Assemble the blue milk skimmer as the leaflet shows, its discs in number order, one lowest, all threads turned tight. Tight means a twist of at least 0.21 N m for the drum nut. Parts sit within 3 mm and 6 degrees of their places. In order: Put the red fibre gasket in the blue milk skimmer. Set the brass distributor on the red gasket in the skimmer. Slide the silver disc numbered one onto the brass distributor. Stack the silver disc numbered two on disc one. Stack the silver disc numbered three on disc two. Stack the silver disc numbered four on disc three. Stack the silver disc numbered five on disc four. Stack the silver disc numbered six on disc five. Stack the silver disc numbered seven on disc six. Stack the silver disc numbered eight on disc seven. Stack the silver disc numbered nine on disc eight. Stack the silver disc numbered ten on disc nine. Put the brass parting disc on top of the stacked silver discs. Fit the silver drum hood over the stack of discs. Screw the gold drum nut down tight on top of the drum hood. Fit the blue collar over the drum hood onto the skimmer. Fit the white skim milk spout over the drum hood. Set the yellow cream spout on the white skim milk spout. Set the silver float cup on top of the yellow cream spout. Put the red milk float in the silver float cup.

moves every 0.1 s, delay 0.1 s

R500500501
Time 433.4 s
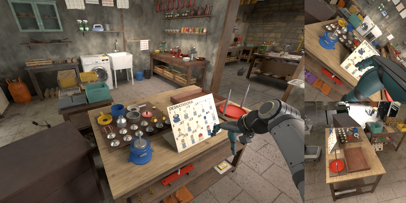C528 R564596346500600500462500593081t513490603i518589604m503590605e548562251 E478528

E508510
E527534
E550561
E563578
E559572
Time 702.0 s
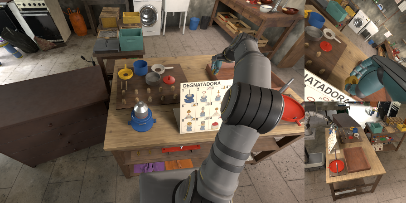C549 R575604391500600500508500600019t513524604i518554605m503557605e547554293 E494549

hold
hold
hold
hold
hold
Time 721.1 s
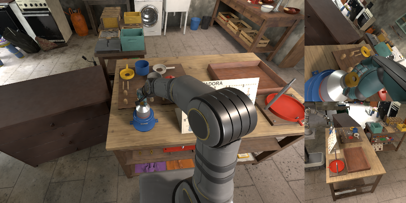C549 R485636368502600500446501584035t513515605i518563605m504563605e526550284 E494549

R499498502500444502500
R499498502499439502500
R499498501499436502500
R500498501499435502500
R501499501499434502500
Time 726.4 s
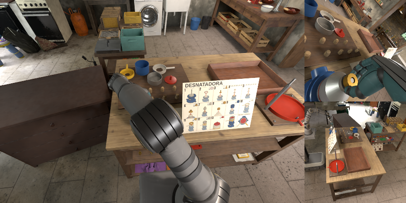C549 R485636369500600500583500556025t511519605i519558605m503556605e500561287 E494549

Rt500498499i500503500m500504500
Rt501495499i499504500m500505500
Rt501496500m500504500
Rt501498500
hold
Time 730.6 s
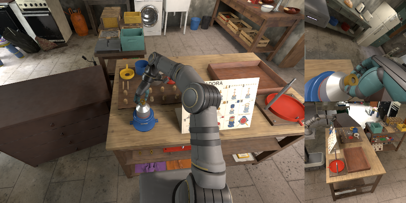C549 R485636368500600500426500433023t512522604i518557605m503557605e533575318 E494549

R500499500500520500500i499487496m500493498
R500499500500540500500t502518494i499487496
R501499500500556500500
R501499500500562500500
R501499500500564500500
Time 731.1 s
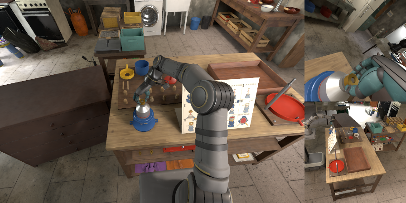C549 R485636369500600500405500469021t513522604i518557605m503555605e536568312 E494549

R501499500500565500500
R501500500500565500500
R501500500501564500500
R502500500501559500500
R502500500501554500500
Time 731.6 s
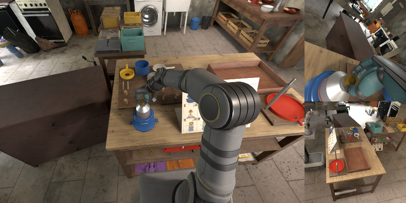C549 R485636369501600500417501556021t512522604i518557605m503555605e535554294 E494549

R502500500501549500500
R501499500500545500500
R501499500500543500500
R501499500500543500500
R501499501501548499500
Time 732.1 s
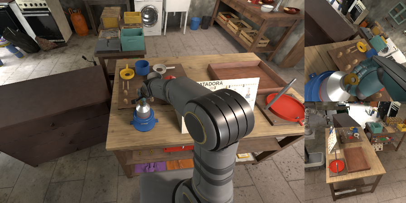C549 R485636368499600499470501595021t512523603i518557605m503556605e525550283 E494549

R501499501501555498500
R501499501501561498500
R502499501501564498500e454519506
R502499501501565498500
R502499501501562498500
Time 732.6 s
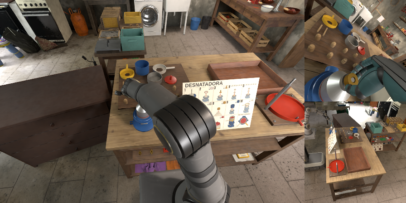C549 R485636368499600499547501588021t513523604i518557605m503555605e511553282 E494549

R501499500500545498500
R501499500500525499500
hold
hold
Rt500518494
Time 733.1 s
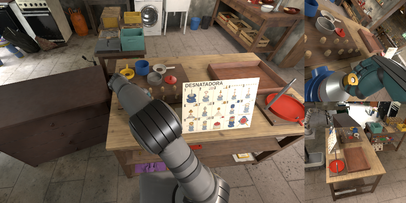C549 R485636368500600500583500556021t513522604i518557605m503555605e499561286 E494549

hold
Rt500509498i499493498m501498499
Rt501500500i500499500m500499500
Rt500499500i500501500m500501500
Rt500499500i500502500m500502500
Rt500499500i500502500m500503500
Rt500498500i500503500m500503500
Rt500495500i500505500m500506500
Rt500496500i500503500
hold
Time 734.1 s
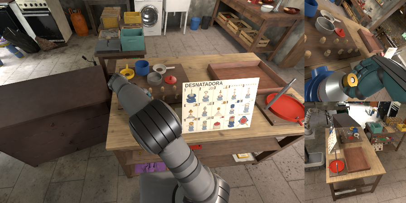C549 R485636368500600500583500556030t513518604i518561605m503559605e499561287 E494549

hold
R501499501500489500500
R502499501500470500500
R502499501500451500500
R501500499500440500500
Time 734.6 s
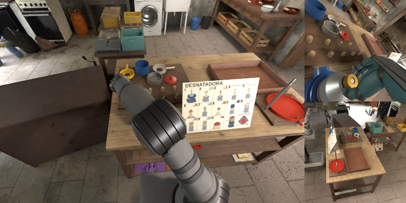C549 R485636369500600500572500569035t513515604i518563605m503563605e501559285 E494549

R500500499500436500500i499500500
R500500499500436501500
R501500499500440501500
R502499500500447501500
R502498501501453501500
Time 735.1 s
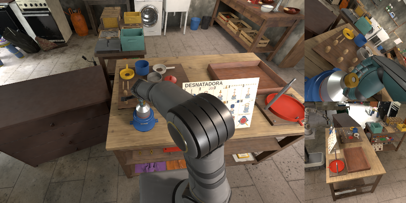C549 R485636368501600499493501600035t513515604i517563605m503563605e517551281 E494549

R502498502501456501500
R501498502501456501500
R501498502500455501500
R500498502500451501500
R499498502499445502500
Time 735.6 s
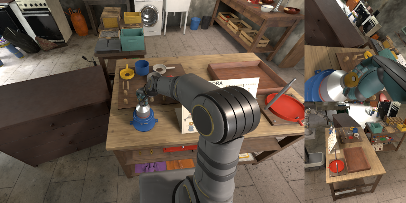C549 R485636368502600500436501577035t513515604i517563605m503563605e529550286 E494549

R499498502499439502500
R499498501499436503500
R500498501499435502500
R501499500499435502500
R501499501499435501500
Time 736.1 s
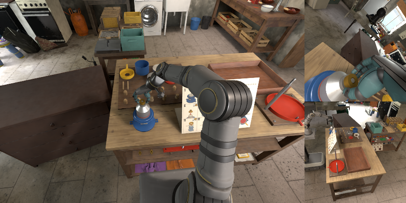C549 R485636368501600501400501502035t513515604i517563605m503563605e537558301 E494549

R502500501499435501500
R502500500499446500500
R502501500499466500500
hold
hold
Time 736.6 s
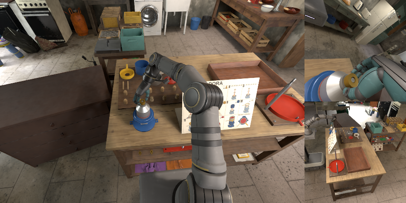C549 R485636369499600500425500434035t513515604i517563605m503563605e534574317 E494549

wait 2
Rt500502500i500498500m501498500
R500499500500500500500t500505500i500496500m501496500
Ri500496500
Ri500496500m500496500
Rt500503500i500496500m500496500
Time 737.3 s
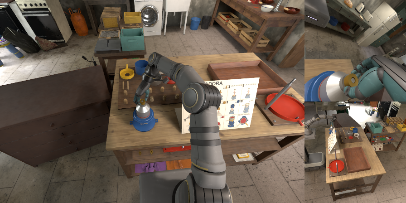C549 R485636369500600500426500433028t513519604i517560605m504560605e533575318 E494549

Rt500503500i501500500m500496500
Rt500501500m500501500
Rt500506499i500495499m500499500
Rt501513497i499490498m500496499
hold
R501500500500503500500t501513496i500490497m500494498
R501499500500520500500
R501499500500540500500t501513497
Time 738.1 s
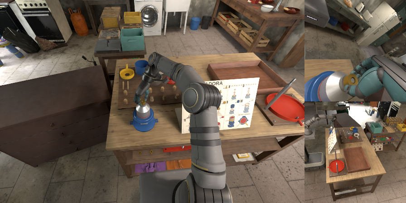C549 R485636369500600500425500434022t513522604i518557605m503556605e533575318 E494549

R501499500500555500500i499490498m500496499
R501499500500562500500t502515496i499489497m500496499
R501499500500565500500t502517495i499488497m500495499
R501499500500565500500t503519494i499487496m500494498
R501499500500565500500
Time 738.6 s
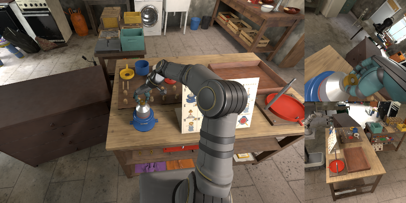C549 R485636369500600500400500505021t512522604i519556605m503555605e538561305 E494549

R502500500500564500500
R502500500501559500500m501495498
R502500500501554500500
R501499500501548500500
R501499500500545500500
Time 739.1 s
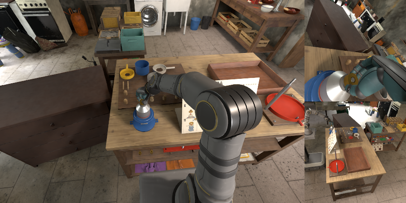C549 R485636369501600500437501578021t512523604i519557605m503556605e531551288 E494549

R500499500500543500500
R500499500500543500500
R501499500501549499500
R501499501501555498500
R501499501501561498500e457514500
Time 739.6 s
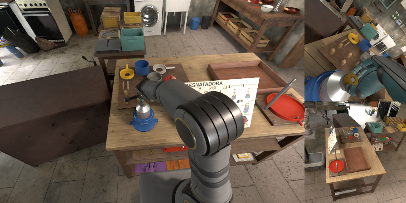C549 R485636368498600498496502600021t512523604i519558605m503556605e520550281 E494549

R501499501501564498500t504517495i498485496m500493498
R501498501501565498500
R501499501501562498500
R501499500501544498500
R501499500500524499500t502520494i499487496m501496499
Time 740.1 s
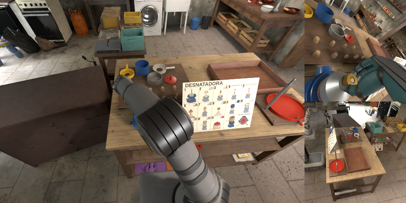C549 R485636369500600500574500567021t514522604i518556605m503554605e503557284 E494549

R501499500
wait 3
Rt501510498i499493498m500498499
Rt500499500i500499500m500499500
Ri500501500m500501500
Rt500499500i500502500m500502500
Rt500499500i500502500m500503500
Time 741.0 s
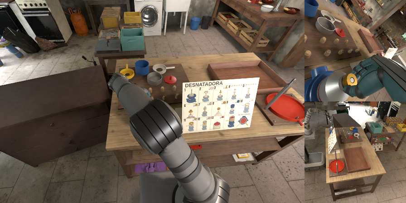C549 R485636368500600500582500557025t514520605i518559606m503556605e499561287 E494549

Rt500498500i500503500m500503500
Rt500494500i500505500m500506500
Rt499496500
Ri499502500m500504500
hold
R501499501500490500500
R501499501500470500500
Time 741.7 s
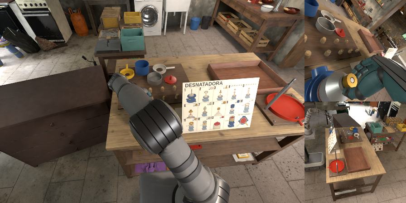C549 R485636368500600500582500557035t513515605i518563606m503563605e499561287 E494549

R501499500500452500500
R501500499500440500500
R501500499500437501500
R501500499500436501500
R501500499500440501500
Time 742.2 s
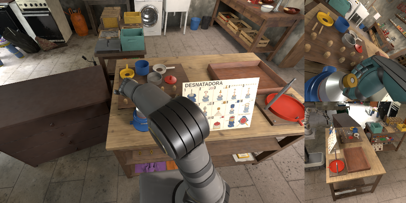C549 R485636369501600499536500593035t513515605i517563606m503563605e510553282 E494549

R501499500501447501500
R502498502501453501500
R502498502501456500500
R502498502500456500500
R501498502500455501500
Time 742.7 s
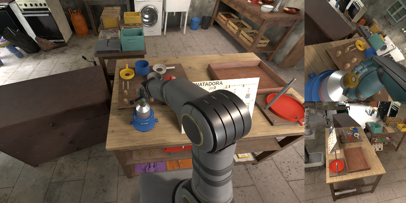C549 R485636368501600500462501593035t513515605i517563606m503563605e524550283 E494549

R499498502500451502500
R499498502500445503500
R499498501499439503500
R499498501499436502500
R500498501499434502500
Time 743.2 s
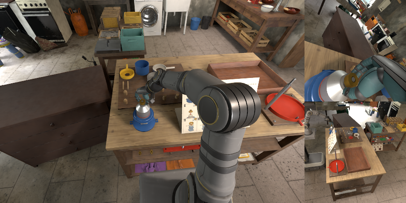C549 R485636368502600501411501546035t513515605i517563606m503563605e534553294 E494549

R501499501499434501500
R501500501499435501500
R501500500499435500500
R502500500499447500500
R502500500499466500500
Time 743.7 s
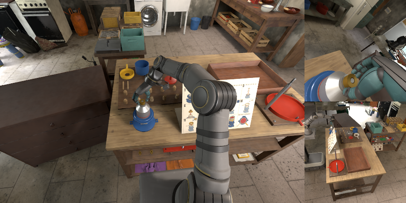C549 R485635369500600501410500457035t513515605i517563606m503563605e536568312 E494549

hold
hold
hold
hold
Rt500504500i500496500m500497500
Rt500506500i500494500m500495500
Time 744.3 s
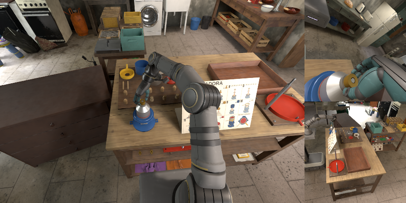C549 R485636369500600500426500432035t513515605i517563606m503563605e533575318 E494549

Rt500506500i500494500m500495500
Rt500505500i500494500m500495500
Ri500497500m500497500
R501500500t500507498i500493498m500498499
Rt501515496i500488497m500496498
Rt502520493i500485495m500494497
R501500500500503500500
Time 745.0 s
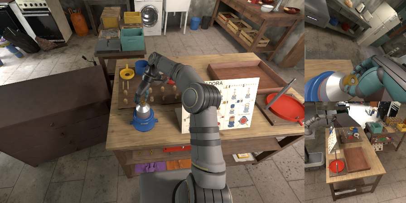C549 R485636368500600500426500433023t513522604i518557606m503557605e533575318 E494549

R500499500500520500500t502520494i499485495m500493498
R500499500500540500500t501513497i498489497m501495499
R500499500500556500500t501515496m501494499
R501499501500563500500t501517495i498488496
R501499501500565500500t502520494i499486496m500494498
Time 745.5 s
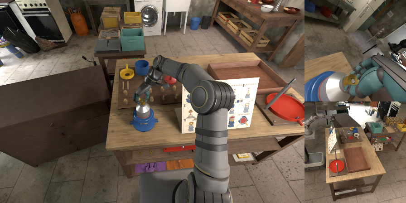C549 R485636368500600500405500469022t513522604i518557606m504557605e536568312 E494549

R501499501500565500500t502521493
R502499501500565500500
R502500501501564500500
R502500501501559500500
R502500501501553500500
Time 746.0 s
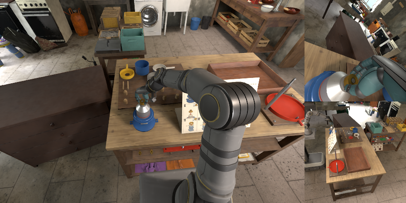C549 R485636368501600500417501556022t513523604i519557606m503557605e535553294 E494549

R502500501501548500500t502519494i498485495m501492497
R502499501500545500500
R502499501500543500500
R502499500500544500500
R502499500501549499500
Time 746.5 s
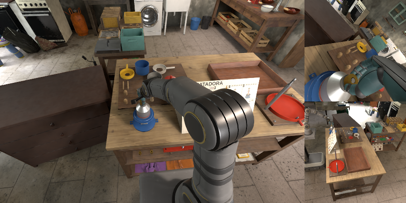C549 R485636368500600499469501595021t514523604i517557606m503557605e525550283 E494549

R502499501501555499500
R503499501501561498500t499518494
R503499501501564498500e454519506
R503499501501565498500
R503499500501562498500
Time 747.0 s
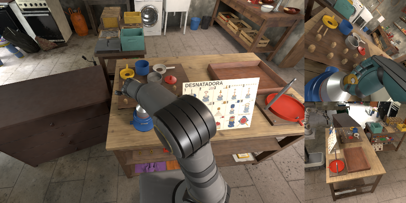C549 R485636369498600499546501589022t514523604i517557606m504557605e511553282 E494549

R502499499500545498500
R502499499500526498500t502521493m500494498
R501499499t503518494i500488496m500497499
Rt504516496i500489497
Rt505518495i500488496
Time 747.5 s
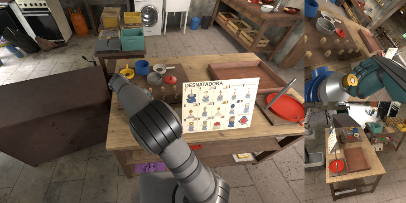C549 R485636369500600500583500556021t510522604i518556605m504555604e499561286 E494549

Rt505520494i499486496m500496499
R501499500t502510497i499493498m500498499
Rt499500500i499500500m501500500
Rt500499500i500501500m500501500
Rt500498500i500501500m500502500
Rt500498500i500502500m500503500
Rt500498500i500503500m500503500
Rt501495500i500505500m500505500
Rt502496500
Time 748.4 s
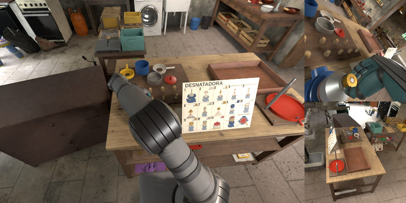C549 R485636368500600500583499556027t510519604i518559606m504558605e499561286 E494549

Rm500503500
Rt502499500
R501500501500489500500
R501499501500470500500
R501499500500451500500i499500499
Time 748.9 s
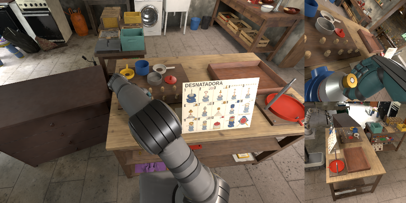C549 R485636369501600500582499558035t512515604i519563606m504562605e499561286 E494549

R502499499499440500500
R501500499499436500500
R501500499499437501500
R501499500500446501500
R501498501501465501500
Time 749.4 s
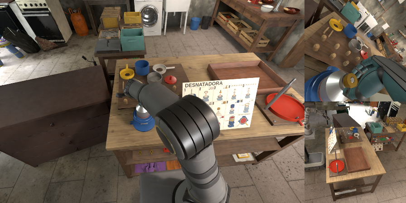C549 R485636368501600499518501598035t513515604i518563605m504562605e513552281 E494549

hold
R501499501501494501500
hold
hold
hold
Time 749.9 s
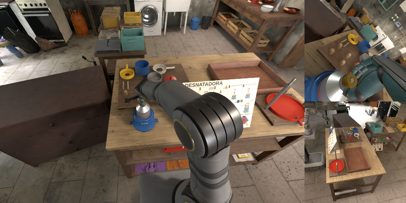C549 R485636369500600500487500599035t513515604i518563605m504562605e520550281 E494549

Rt500501500m500499500
Rt500507500i500494500m500494500
Rt500508501i500491501m500493501
Rt500507499i500497500m500499500
Rt501516496i500491498m500497499
Rt503526489i500484494m500493496
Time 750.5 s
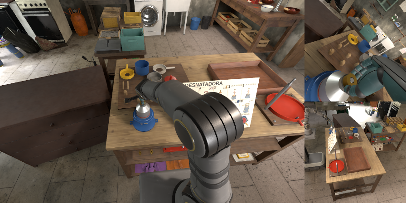C549 R485636369500600501487499599025t513521605i518559606m504558605e520550281 E494549

Rt503528488i499481493m500491496
R500500501500505500500t503529488i499479493m500490497
R500499501500510500500m500492498
R500499501500515500500
R500499501500517500500
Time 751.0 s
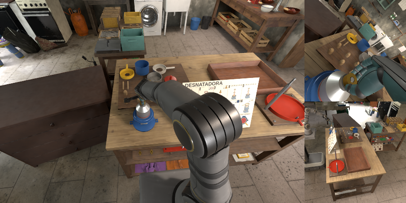C549 R485636369500600500492500600020t513524604i518558605m503555604e519550281 E494549

R500500501500517500500
R501499501500517500500
R501500501500518500500
R501500501500518500500t508529488
R501499501500518500500
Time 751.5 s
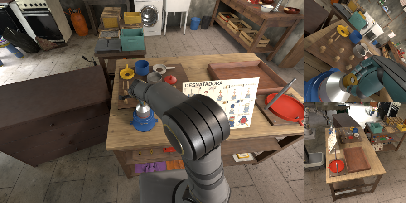C549 R485636369500600500515500599019t509524604i519557605m503555604e515551280 E494549

R501499501500518500500
R501499501500518500500t511529487
R501500500500518500500
R501499500500518500500
R501499501500518500500t513529487
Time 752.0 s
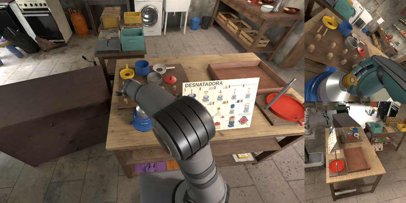C549 R485636369500600501539500592019t507524603i519556605m503555604e510553281 E494549

R501499501499518500500
R501500501499518500500
R501500501500518500500
R501500501500518500500t515529487
R501499501500518500500
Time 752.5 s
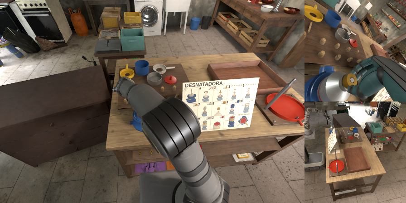C549 R485636369500600500560500580019t507524603i519556605m503555604e505556283 E494549

R500499501499519500500
R500499501500519500500t517528488
R500499501500518500500
R500500501500514500500t518527488m501496498
Rt518526488i497482493m501497499
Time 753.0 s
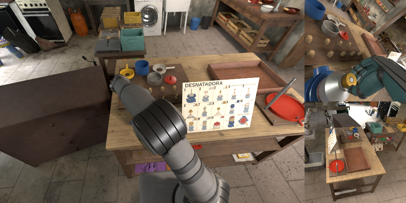C549 R485636368500600500578499562018t507525603i520556605m503553604e500560286 E494549

Rt517525489m500500501
R498499505t516524490m500501501
hold
Rt516522490i499484494m500498498
Rt510514496i499490497m500499499
Rt502502499i500498499m500500501
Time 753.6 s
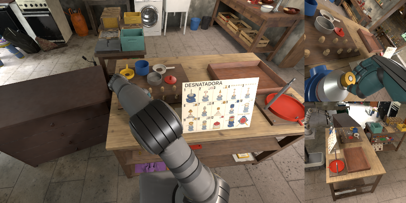C549 R485636368501600500583499556016t509526603i517556605m504551603e499561287 E494549

Rt500499500i501501500m500502501
Rt501499500i501501500m500502501
Rt502499500i500502500m500502500
Rt503499500i500502500m500502500
Rt504493500i500508500m500508500
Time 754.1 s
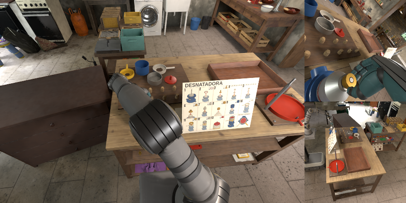C549 R485636368501600500583500556023t506522603i518559605m503554604e499561287 E494549

Rt506493500i500506500m500510500
Rt506493500i500503500m500510500
Rt503498501i500499500m500504501
R501500500500494500500m500500501
R501500500500480500500
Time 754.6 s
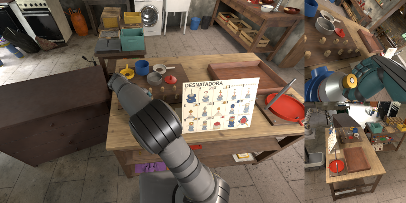C549 R485636369500600500583500556038t513514604i518564605m503565605e499561287 E494549

R501500500500465500500t500501500
R501499500500454500500m500499500
R501499500500450500500
R501499500500450501500
R501499500500456500500
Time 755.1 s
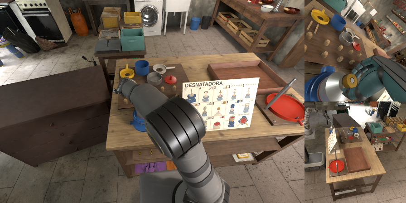C549 R485636369501600500544500590036t513515604i518564605m503563605e507555282 E494549

R501499500500470500500
hold
hold
hold
hold
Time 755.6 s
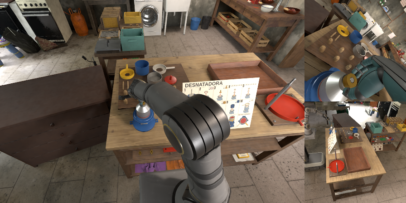C549 R485636369501600500512500599036t513515604i518564605m503563605e515551280 E494549

Rt500501500i500499500m500498500
Rt500507500i500494500m500493500
Rt500508500i500491500m500492500
Rt500507499i500496500m500498499
Rt501516496i500491498m500496498
Rt502526490i499484494m500493496
Rt503529488i499481493m500491497
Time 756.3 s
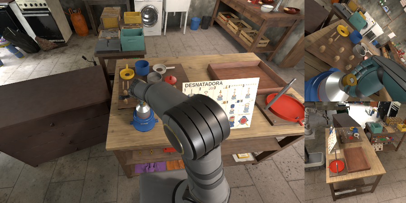C549 R485636369501600500512500599023t513522604i518559605m503557604e515551280 E494549

R501500501500504501500t503529488i499479493m501490497
R501500501500509501500
R501500501500514500500
R500500501500516500500
R501500500500517500500
